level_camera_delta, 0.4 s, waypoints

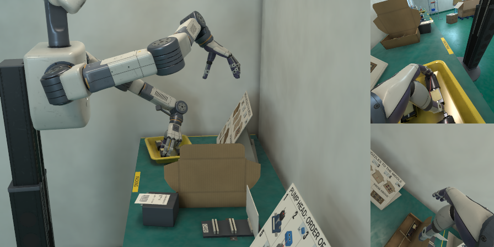R 126 374 1722, 0 100 0, 99 0 13, 96, tips 15 -12 123, 21 106 124, 4 106 125, -13 107 122, -28 104 102. L -117 813 2075, -42 91 -9, -20 0 98, 85, tips 15 2 125, 24 -98 126, 6 -99 125, -10 -40 58, -21 -40 53. Base. Camera 846, -1 31 95, 100 2 0

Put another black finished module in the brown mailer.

Rt500500500 L502466492501498500485t501482501i500508501m500509500r500499499l500499499 B500500500
